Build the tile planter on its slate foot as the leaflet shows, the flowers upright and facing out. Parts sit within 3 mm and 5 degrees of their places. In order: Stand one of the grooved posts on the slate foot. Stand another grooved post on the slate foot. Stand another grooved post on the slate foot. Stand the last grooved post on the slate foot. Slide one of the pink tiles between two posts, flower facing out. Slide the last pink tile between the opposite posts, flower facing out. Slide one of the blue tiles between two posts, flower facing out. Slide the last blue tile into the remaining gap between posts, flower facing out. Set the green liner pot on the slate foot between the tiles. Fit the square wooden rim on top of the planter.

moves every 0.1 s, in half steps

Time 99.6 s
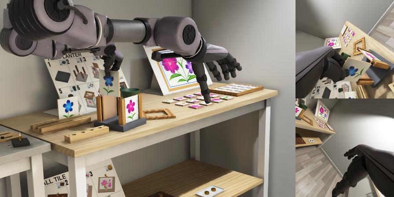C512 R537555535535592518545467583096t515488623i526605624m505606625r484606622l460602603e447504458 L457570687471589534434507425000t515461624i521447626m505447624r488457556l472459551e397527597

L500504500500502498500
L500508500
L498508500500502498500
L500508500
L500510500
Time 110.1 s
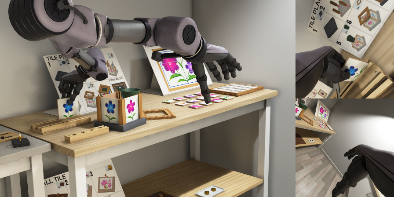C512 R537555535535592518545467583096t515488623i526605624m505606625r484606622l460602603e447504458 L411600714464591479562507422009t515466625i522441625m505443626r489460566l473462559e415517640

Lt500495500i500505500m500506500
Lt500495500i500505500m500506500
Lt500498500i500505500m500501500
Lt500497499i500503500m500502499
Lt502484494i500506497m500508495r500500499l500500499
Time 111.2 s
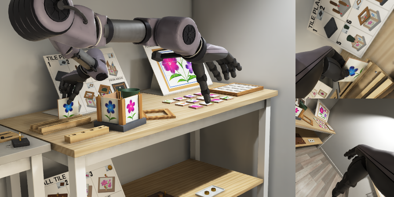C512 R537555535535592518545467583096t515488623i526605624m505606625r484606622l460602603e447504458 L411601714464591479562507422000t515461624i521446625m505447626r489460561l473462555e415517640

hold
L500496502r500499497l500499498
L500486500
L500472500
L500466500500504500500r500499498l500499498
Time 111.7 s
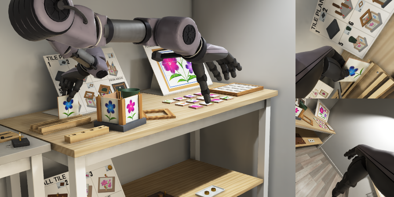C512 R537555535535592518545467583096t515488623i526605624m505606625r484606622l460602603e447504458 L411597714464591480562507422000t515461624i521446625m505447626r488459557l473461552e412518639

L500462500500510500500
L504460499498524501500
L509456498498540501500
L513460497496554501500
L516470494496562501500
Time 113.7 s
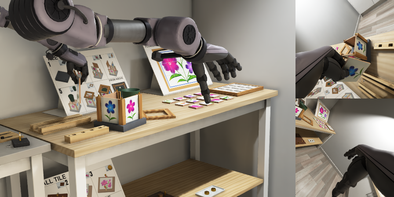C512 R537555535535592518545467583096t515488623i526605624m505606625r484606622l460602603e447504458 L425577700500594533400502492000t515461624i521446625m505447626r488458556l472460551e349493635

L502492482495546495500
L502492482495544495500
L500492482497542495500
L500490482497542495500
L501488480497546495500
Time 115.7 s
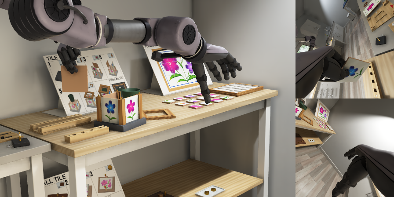C512 R537555535535592518546467583096t515488623i526605624m505606625r484606622l460602603e447504458 L426561667537591482531507595000t515461624i521446625m505447626r488458556l472460551e360489653

hold
hold
hold
B501503496
B506512485
L500500502500502500500 B513525469
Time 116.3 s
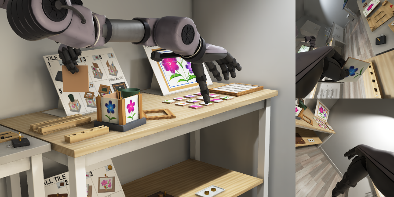C512 R536555535536592517547467582096t515488623i526605624m505606625r484606622l460602603e445504460 L427561668537591481532507594000t515461624i521446625m505447626r488458556l472460551e361489656

B520537454
B525547441
B529552433
B531555430
B531554431
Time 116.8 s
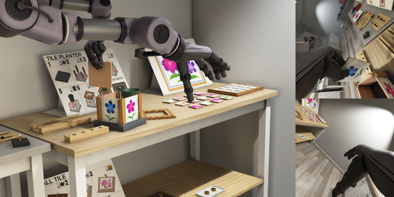C512 R528555541538592509563466570096t515488623i526605624m505606625r484606622l460602603e423504487 L451561695532591473552507585000t515461624i521446625m505447626r488458556l472460551e383490696

B526548439
B522540447
B516530461
B509517477
hold
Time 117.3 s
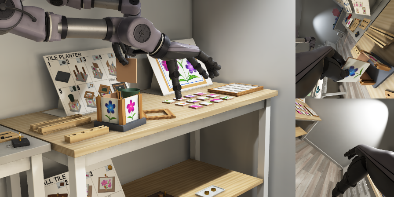C512 R524555548540592503574466558096t515488623i526605624m505606625r484606622l460602603e411504511 L473561712527591469566507575000t515461624i521446625m505447626r488458556l472460551e406490723

hold
hold
Lt505468484i499518491r500499500l500499500
hold
hold
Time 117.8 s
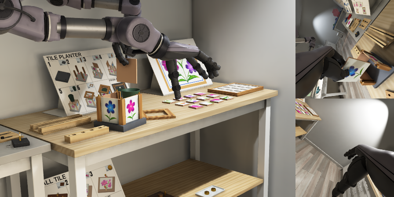C512 R524555547540592503574467558096t515488623i526605624m505606625r484606622l460602603e411504510 L472561711527591468566507575000t515461624i521446625m505447626r488457556l472460551e406490723

L500510500
L500522498
L501530496
L503532497
L502526499
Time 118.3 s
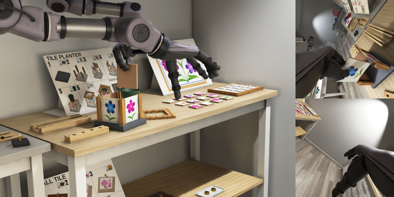C512 R524555547540592503574467558096t515488623i526605624m505606625r484606622l460602603e411504511 L473567710527591468566507575000t515461624i521446625m505447626r488457556l472460551e408496718

L500518500
L498510501
L500506502
L500504500
hold
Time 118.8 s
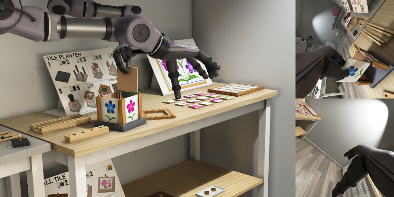C512 R524555547540592503574467558096t515488623i526605624m505606625r484606622l460602603e411504511 L473570710527591468566507575000t515461624i521446625m505447626r488457556l472460551e409499716

L500500500
hold
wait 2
L500502500500502500500
L500504500502506499500
L500506500503506497500
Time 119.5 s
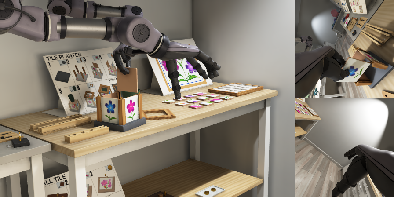C512 R524555547540592503574467558096t515488623i526605624m505606625r484606622l460602603e411504511 L473570711526591469568506573000t515461624i521446625m505447626r488457556l472460551e409500716

L500508500
L500510500
L500508500
L500508500
L500508502500502500500
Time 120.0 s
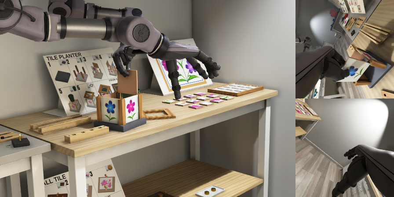C512 R524555547540592503574467558096t515488623i526605624m505606625r484606622l460602603e411504511 L473573710527591469568505573000t515461624i521446625m505448626r488457556l472460551e409501714

L500510500
L500510500
L500508500
hold
hold
hold
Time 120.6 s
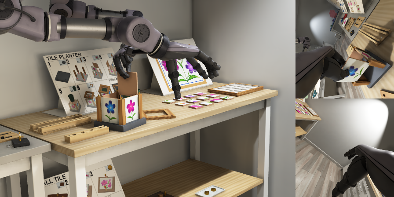C512 R524555547540592503574467558096t515488623i526605624m505606625r484606622l460602603e411504511 L473574711527591468569505572000t515461624i521446625m505448626r488457556l472460551e410503712

L500514500
L500530500
L500544498
L500550500
L500554500
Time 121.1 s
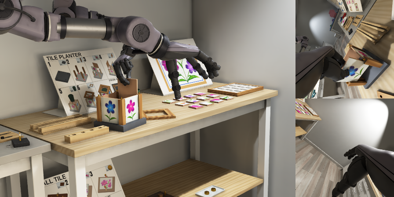C512 R524555547540592503574467558096t515488623i526605624m505606625r484606622l460602603e411504511 L473583711527591468569505572000t515461624i521446625m505448626r488457556l472460551e414509707

L500556500
L500550500
L500544500
L500532500
L500522500
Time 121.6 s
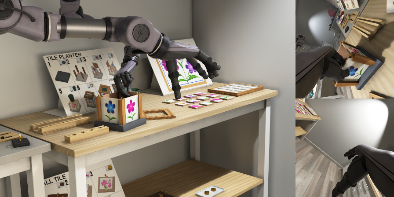C512 R524555547540592502574467558096t515488623i526605624m505606625r484606622l460602603e411504511 L473595710527591468569505572000t515461624i521446625m505448626r488457556l472460551e422514701

L500510502
hold
L500500500
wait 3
Lt502483493i499510496m500509495
Lt500501500i500501500m500501500
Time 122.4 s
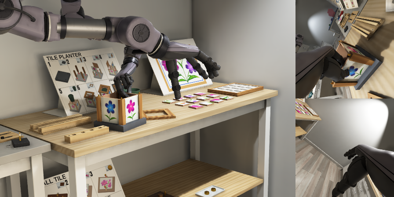C512 R524555547540592503574467558096t515488623i526605624m505606625r484606622l460602603e411504511 L473597710527591468569505572000t515461624i521446625m505447626r488457556l472460551e423515700

Li500499500m500499500
hold
Lt500499500i500499500m500499500
Lt500500499i500499500m500499500
Lt500504499i500495499m500495499
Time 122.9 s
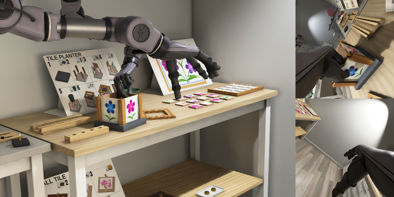C512 R524555547540592503574467558096t515488623i526605624m505606625r484606622l460602603e411504511 L473597710527591468569505572004t515463624i521443625m505445626r488457556l472460551e423515700

Lt500509500i501490500m500489499r500502505l500501504
Lt500511500i501489500m500488499r500501505
Lt500507500i501493500m500492500r500501505l500501504
Lt500503500i500498500r500501505l500501504
Lr500501505l500501504
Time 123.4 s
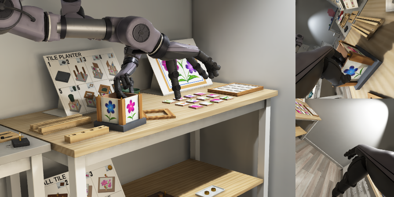C512 R524555547540592503574467558096t515488623i526605624m505606625r484606622l460602603e411504511 L473597710527591468569505572026t515474624i522432625m505433625r489459562l473461556e423515700

Lr500501504l500501503
Ll500501502
hold
hold
L500488500
L500474502
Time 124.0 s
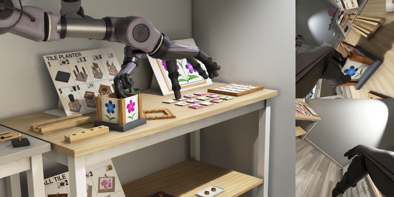C512 R524555547540592503574467558096t515488623i526605624m505606625r484606622l460602603e411504511 L473596710527591468569505573026t515474624i522433625m505432625r489460566l473462560e422515700

L500458502
L500452500500498500500t500502500i500497500m500497500
L502458500500490500500t500506500i501494500m500494500
L503472505500482500500t500509500i501491500m500491500
L510480511500466500500t500510500i501490500m500490500
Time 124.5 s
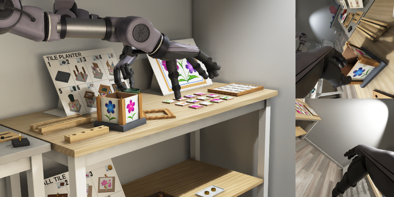C512 R524555547540592503574466558096t515488623i526605624m505606625r484606622l460602603e411504510 L473586711528591471564504577038t515480624i523427625m505426625r489460566l473462560e414509706

L512484517500450500500t500511500i501489500m500489500
L515490524500440500500t500511500i501489500m500489500
L516498529502434500500t500511500i501489500m500489500
L517502533502432500500t500511500i501490500m500490500
L514504534500432500500t500511500i501490500m500490500
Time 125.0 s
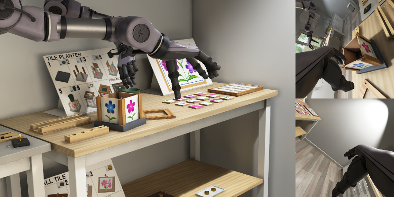C512 R524555547539592503574466558096t515488623i526605624m505606625r484606622l460602603e411504510 L477584718537592490517504599072t515497624i525409625m505409625r489460566l473462560e405499714

L513506538500432500500t500511500i501491500m500489500
L511506538502432500500t501511499i501493500m500489500
L511508540501432502500t501508499i500495500m500491500
L510508542501432502500i500495499
L510508544502434500500m500498500
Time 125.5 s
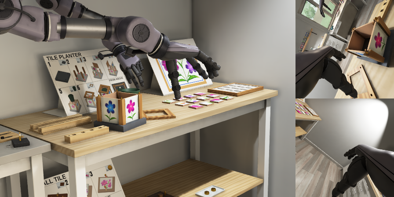C512 R524555547540592503574466558096t515488623i526605624m505606625r484606622l460602603e411504510 L480586729534593513456503590096t515511623i526397625m505394625r489460566l473462560e398492717

L507508545502434500500i500498499
L505508547500434500500
L503506544500436502500i500499500
L502506544501442502500
L502506540502446500500
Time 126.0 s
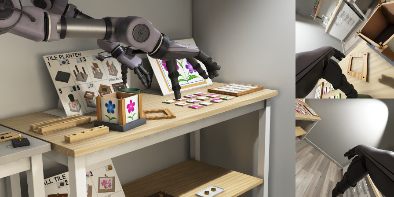C512 R524555547540592503574466558096t515488623i526605624m505606625r484606622l460602603e411504511 L481587741519594528415501553096t515512623i526394624m505393625r489460566l473462560e393494714

L501504539502448500500
L499504539502448500500
L498504541502450500500
L496504540500450500500
L495502546500446500500
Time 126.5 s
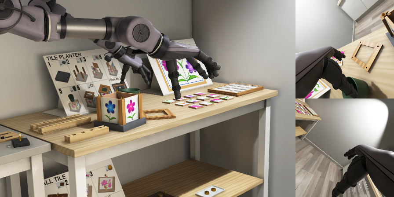C512 R524555547540592503574467558096t515488623i526605624m505606625r484606622l460602603e411504511 L480588752504594533400501509096t515512623i526394624m505393625r489460566l473462560e393501705

L492502549500444500500
L489502551502444500500
L486502550502448500500
L486502538502460500500
L489502528500476500500
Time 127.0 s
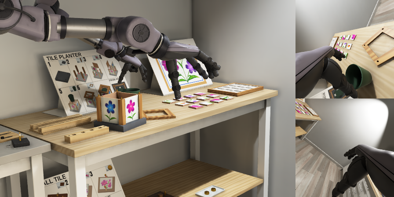C512 R524555547540592503574466558096t515488623i526605624m505606625r484606622l460602603e411504511 L476588763489595530407500464096t515512623i526394624m505393625r489460566l473462560e397506703

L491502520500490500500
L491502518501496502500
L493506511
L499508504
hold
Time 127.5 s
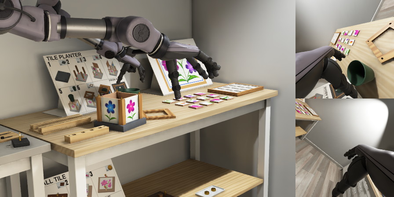C512 R524555547540592503574467558096t515488623i526605624m505606625r484606622l460602603e411504511 L474589767487595529409500460096t515512623i526394624m505393625r489460566l473462560e399506703

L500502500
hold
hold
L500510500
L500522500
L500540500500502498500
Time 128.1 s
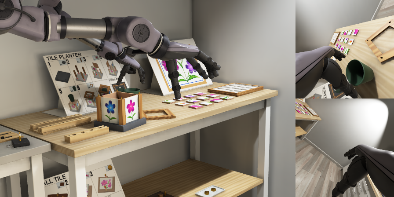C512 R524555547540592503574467558096t515488623i526605624m505606625r484606622l460602603e411504511 L474592767487595530409500460096t515512623i526394624m505393625r489460566l473462560e400508702

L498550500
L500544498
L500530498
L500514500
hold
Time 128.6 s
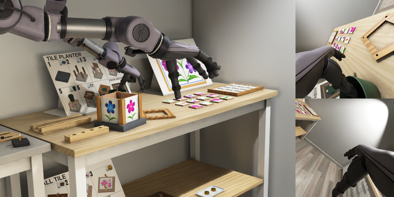C512 R524555547540592503574467558096t515488623i526605624m505606625r484606622l460602603e411504511 L474601767488595530408501460096t515512623i526394624m505393625r489460566l473462560e406513698

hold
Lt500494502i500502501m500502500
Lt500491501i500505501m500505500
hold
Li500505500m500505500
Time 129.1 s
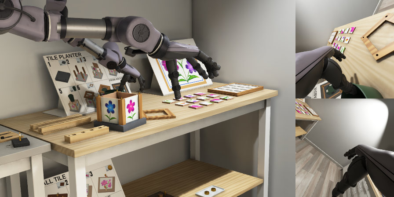C512 R524555547540592503574467558096t515488623i526605624m505606625r484606622l460602603e411504511 L474601767488595530408501460092t515505625i526398625m505397625r489460566l473462560e406513698

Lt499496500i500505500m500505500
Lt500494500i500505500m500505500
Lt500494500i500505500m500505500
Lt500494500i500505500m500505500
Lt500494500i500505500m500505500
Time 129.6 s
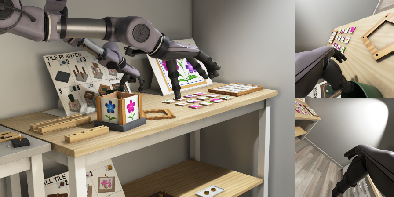C512 R524555547540592503574467558096t515488623i526605624m505606625r484606622l460602603e411504511 L474601767488595530408501460075t515497624i525407625m505405625r489460566l473462560e406513698

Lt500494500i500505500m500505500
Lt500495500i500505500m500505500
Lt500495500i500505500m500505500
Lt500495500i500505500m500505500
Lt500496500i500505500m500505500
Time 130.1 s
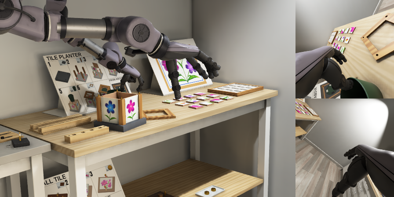C512 R524555547540592503574467558096t515488623i526605624m505606625r484606622l460602603e411504511 L474601767488595530408501460060t515489624i524415625m505413625r489460566l473462560e406513698

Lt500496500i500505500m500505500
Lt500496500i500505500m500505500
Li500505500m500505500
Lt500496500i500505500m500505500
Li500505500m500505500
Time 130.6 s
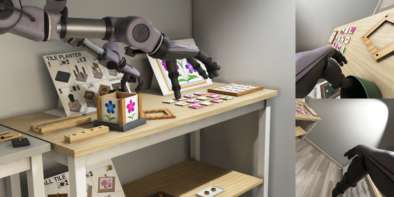C512 R524555547540592503574467558096t515488623i526605624m505606625r484606622l460602603e411504511 L474601767488595530408501460047t515484624i523423625m505421625r489460566l473462560e406513698

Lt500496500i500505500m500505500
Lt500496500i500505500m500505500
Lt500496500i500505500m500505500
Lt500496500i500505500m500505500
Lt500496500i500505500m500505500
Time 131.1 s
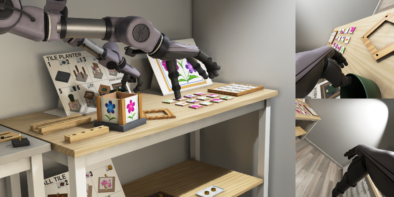C512 R524555547540592503574467558096t515488623i526605624m505606625r484606622l460602603e411504511 L474601767488595530408501460033t515479624i522431625m505429625r489460566l473462560e406513698

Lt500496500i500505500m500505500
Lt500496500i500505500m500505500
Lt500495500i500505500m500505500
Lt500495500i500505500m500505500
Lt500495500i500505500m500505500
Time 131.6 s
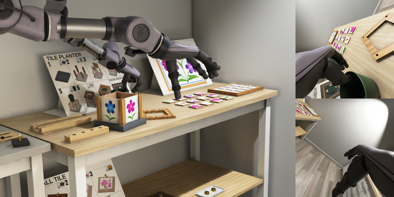C512 R524555547540592503574467558096t515488623i526605624m505606625r484606622l460602603e411504511 L474601767488595530408501460019t515473625i522439625m505437625r489460566l473462560e406513698

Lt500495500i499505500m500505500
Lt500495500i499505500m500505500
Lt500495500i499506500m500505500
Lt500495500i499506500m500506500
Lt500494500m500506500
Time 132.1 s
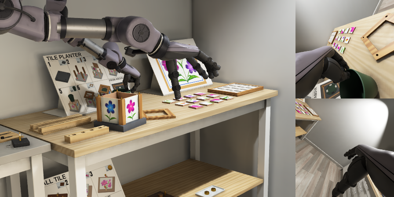C512 R524555547540592503574467558096t515488623i526605624m505606625r484606622l460602603e411504511 L474601767488595530408501460004t515466625i521447626m505445626r489460566l473462560e406513698

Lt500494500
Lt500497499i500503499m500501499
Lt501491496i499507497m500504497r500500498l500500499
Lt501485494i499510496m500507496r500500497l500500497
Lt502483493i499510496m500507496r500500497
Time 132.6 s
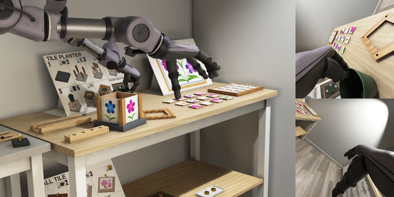C512 R524555547540592503574467558096t515488623i526605624m505606625r484606622l460602603e411504511 L474601767488595530408500460000t515463624i521450625m505449625r489460564l473462558e406513698

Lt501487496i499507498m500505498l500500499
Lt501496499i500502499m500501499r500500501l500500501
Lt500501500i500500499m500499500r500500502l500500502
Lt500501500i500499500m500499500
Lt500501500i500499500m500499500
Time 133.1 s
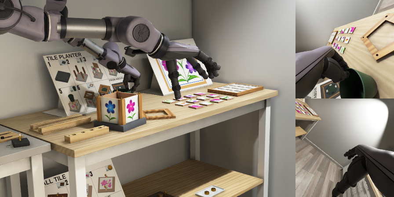C512 R524555547540592503574467558096t515488623i526605624m505606625r484606622l460602603e411504511 L474601767488595530408501460001t515464624i521448626m505448625r489460565l473462559e406513698

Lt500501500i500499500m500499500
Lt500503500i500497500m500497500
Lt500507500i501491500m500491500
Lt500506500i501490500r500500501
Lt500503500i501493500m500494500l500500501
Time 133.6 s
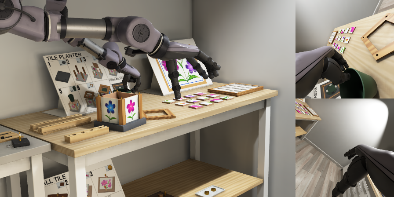C512 R524555547540592503574467558096t515488623i526605624m505606625r484606622l460602603e411504511 L474601767488595530408501460016t515470624i522439625m505439625r489460565l473462559e406513698

Lt500499500
hold
L500498500t501500500i500499500m500498500
L500492500t500504500i500495500m500494500
L500484500t500508500i501492500m500491500
L500480500t500510500i501490500m500490500
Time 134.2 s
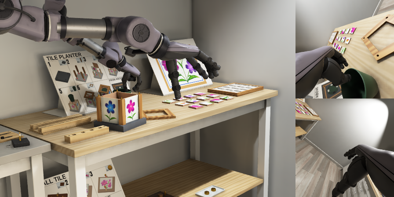C512 R524555547540592503574467558096t515488623i526605624m505606625r484606622l460602603e411504511 L474599767488595530408501460026t515473624i522433626m505432625r489460566l473462560e405512699

L500480500t500511500i501489500m500490500
L500482500t500511500i501489500m500489500
L500484500t500512500i501489500m500489500
L500484500500498500500t500512500i501490500m500489500
L498486500500496500500t500511500i501490500m500489500
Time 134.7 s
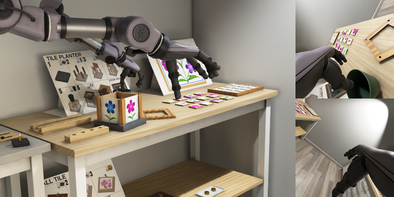C512 R524555547540592503574467558096t515488623i526605624m505606625r484606622l460602603e411504511 L474594767487595530409501460064t515493625i524414626m505413625r489460566l473462560e402509701

L494490499500494500500t500511500i501490500m500489500
L492492498500492500500t500511500i501489500m500489500
L490494498500488500500t500511499i501491500m500490500
L488496497500486500500t500510498i501491499m500490500
L487498495500484500500i501494499m500493500
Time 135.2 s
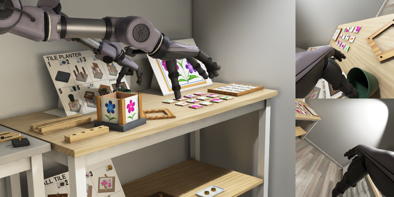C512 R524555547540592503574467558096t515488623i526605624m505606625r484606622l460602603e411504511 L471593766485595529413501451096t515510623i526397625m505396625r489460566l473462560e399508701

L485500494500484500500t500504499i500496499
L485500494500482500500
L485500494500482502500
L485500494500482502500
L485500494500484500500
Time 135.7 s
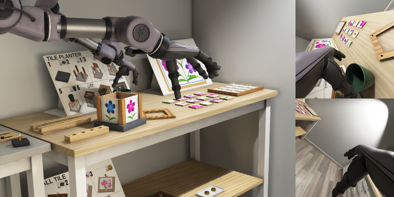C512 R524555547540592503574466558096t515488623i526605624m505606625r484606622l460602603e411504511 L467593764480595525422500438096t515512623i526395624m505394625r489460566l473462560e397508699

L486500497500484500500
L488502497500486500500
L490500498502488500500
L491500496501490502500
L492500498500492502500
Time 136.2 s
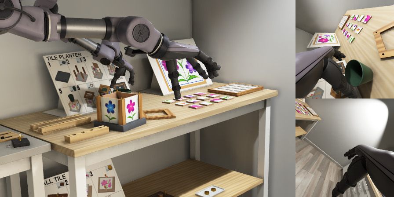C512 R524555547540592503574467558096t515488623i526605624m505606625r484606622l460602603e411504511 L464593763476594524429500429096t515512623i526395624m505394625r489460566l473462560e397509698

L496500499500494500500
hold
hold
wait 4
L500502500
L502516499
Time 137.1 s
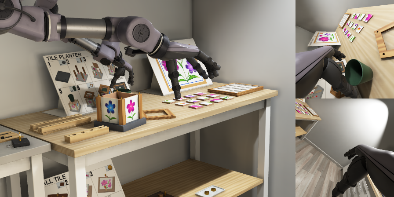C512 R524555547540592503574467558096t515488623i526605624m505606625r484606622l460602603e411504511 L464593763476594523431500428096t515512623i526395624m505394625r489460566l473462560e397509697

L502532499498502500500
L502540499
L500536500500500500500
L500524500
hold
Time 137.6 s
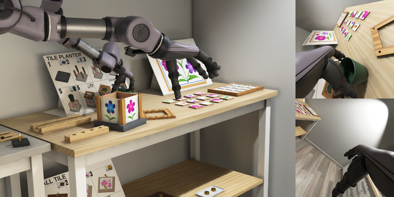C512 R524555547540592503574467558096t515488623i526605624m505606625r484606622l460602603e411504511 L464601763476594523430500428096t515512623i526395624m505394625r489460566l473462560e402513694

hold
Lt500492502i500502501m500502500
Lt500489502i500505501m500505500
Lm500505500
Lt500495500i499505500m500505500
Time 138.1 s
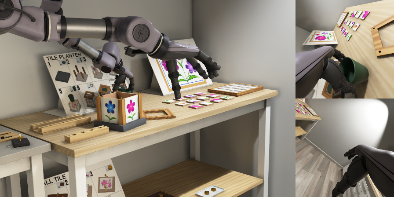C512 R524555547540592503574467558096t515488623i526605624m505606625r484606622l460602603e411504511 L464601763476594523430500428087t515502625i525400626m505399625r489460566l473462560e402513694

Lt500496500i500505500m500505500
Lt500496500i500505500m500505500
Lt500495500i500505500m500505500
Lt500500499i500499500m500505500
Lt500499500i500501500m500501500
